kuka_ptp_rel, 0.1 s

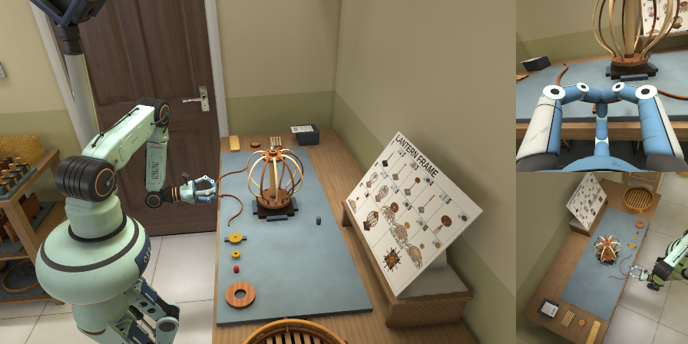R joints -70 74 121 -112 103 -38, 316 318 77, 100 9 2, 8 -79 -61, 4, tips 0 -9 131, 7 2 131, -13 7 132. Torso joints 307. Base. Camera 437 -853 851, 4 85 -52, 100 -7 -5

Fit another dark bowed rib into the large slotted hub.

PTP_REL {A1 -0.90, A2 -0.50, A3 -1.64, A4 1.87, A5 -0.13, A6 4.72}
GRIP(0.0)
